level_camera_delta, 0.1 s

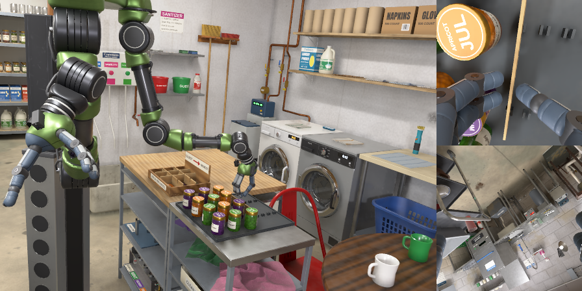R -264 246 607, 30 57 -76, 90 -43 4, 126, tips 0 -75 146, 12 74 147, -12 74 147. L 155 609 1553, -11 99 -6, 84 12 53, 12, tips 0 15 145, 12 -14 146, -12 -14 146. Base. Camera 1549, 2 25 97, 100 -8 0

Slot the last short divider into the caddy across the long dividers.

R499500500 L502509498500502499501t500500500i500500500m500500500 B500500500
